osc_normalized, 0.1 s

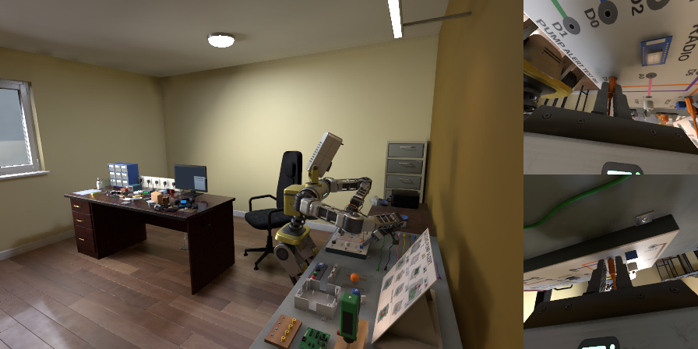R 362 -86 50, -67 6 -74, -11 -99 1, 18. L 216 6 54, -30 -51 -81, 86 -52 1, 10. Base. Camera 503 -1554 671, -46 87 -17, 89 46 -2

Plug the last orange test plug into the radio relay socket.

[0.000, 0.000, 0.004, 0.000, 0.000, 0.000, 0.53, 0.000, 0.000, 0.000, 0.000, 0.000, 0.000, 1.00, 0.000, 0.000, 0.000]
